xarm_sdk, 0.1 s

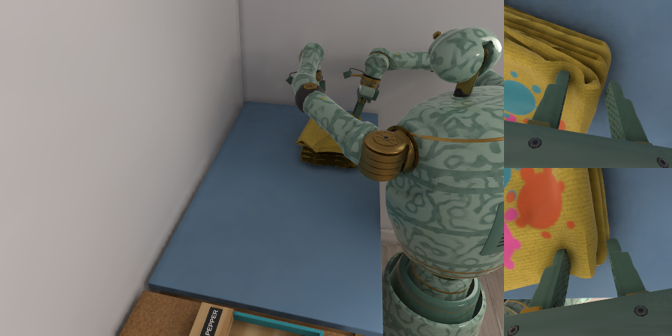R 535 -13 885, -4 31 -95, 79 -57 -22, 38. L 627 109 887, -26 -1 -97, 79 -57 -21, 38. Base. Camera -424 808 1614, 72 -29 -63, -40 -92 -3
right.set_servo_cartesian([535.3, -13.1, 884.5, -167.0, -13.1, 50.9])
right.set_gripper_position(293)
left.set_servo_cartesian([626.8, 108.6, 886.9, -167.9, 8.8, 56.2])
left.set_gripper_position(291)
base.move(0.0, 0.0, 0.0)

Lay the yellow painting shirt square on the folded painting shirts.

right.set_servo_cartesian([542.7, -18.9, 887.9, -167.6, -12.8, 51.1])
right.set_gripper_position(417)
left.set_servo_cartesian([634.1, 102.7, 890.2, -168.4, 8.6, 56.1])
left.set_gripper_position(414)
base.move(0.1, -0.1, 0.0)
